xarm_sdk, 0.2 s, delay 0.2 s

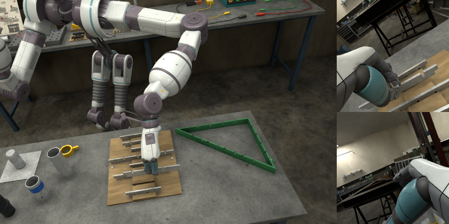R 659 30 487, 39 83 -41, 90 -23 38, 119, tips 21 -14 152, 30 130 154, 6 130 155. L 644 691 75, 6 4 -100, -87 -49 -8, 0, tips 22 -47 152, 34 -67 155, 9 -68 154. Base. Camera 1122 1021 890, -66 -32 -68, -37 93 -8
right.set_servo_cartesian([659.2, 29.6, 487.5, 137.3, -56.3, 112.8])
right.set_gripper_position(850)
right.move_thumb(21.3, -13.6, 151.9)
right.move_index(29.9, 129.6, 153.6)
right.move_middle(5.7, 130.3, 154.5)
left.set_servo_cartesian([644.4, 690.5, 74.8, -175.7, 0.1, -60.6])
left.set_gripper_position(0)
left.move_thumb(21.6, -47.4, 152.5)
left.move_index(33.8, -67.1, 154.6)
left.move_middle(9.3, -68.1, 153.9)
base.move(0.0, 0.0, 0.0)

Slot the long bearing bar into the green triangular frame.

right.set_servo_cartesian([658.9, 30.0, 487.5, 137.4, -56.2, 112.7])
left.set_servo_cartesian([571.7, 754.8, 89.4, -175.9, 0.1, -60.4])
left.move_thumb(23.6, -62.3, 147.2)
left.move_index(31.7, -57.7, 150.9)
left.move_middle(8.5, -61.3, 150.7)
base.move(0.0, 0.1, 0.0)
